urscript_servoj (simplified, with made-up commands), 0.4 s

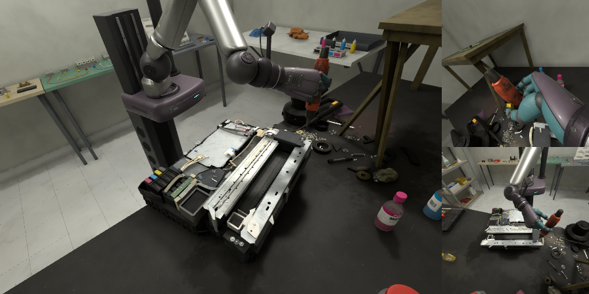R joints -25 39 -45 101 110 68 -54, 623 119 300, 6 85 -52, 100 -3 6, 27, tips 15 18 124, 15 74 125, 7 45 63, -10 42 56, -22 42 51. Torso joints 704. Base. Camera 804 -498 583, -53 57 -63, 78 61 -11
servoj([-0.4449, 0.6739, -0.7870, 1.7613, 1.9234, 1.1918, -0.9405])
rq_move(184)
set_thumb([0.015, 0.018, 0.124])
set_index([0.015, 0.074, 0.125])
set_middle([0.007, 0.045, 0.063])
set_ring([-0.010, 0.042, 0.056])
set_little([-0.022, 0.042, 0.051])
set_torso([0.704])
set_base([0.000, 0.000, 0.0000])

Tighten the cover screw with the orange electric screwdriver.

servoj([-0.3738, 0.6972, -0.6749, 1.9911, 2.3942, 1.3007, -1.1212])
rq_move(224)
set_thumb([0.017, 0.042, 0.118])
set_index([0.018, 0.050, 0.119])
set_little([-0.021, 0.042, 0.051])
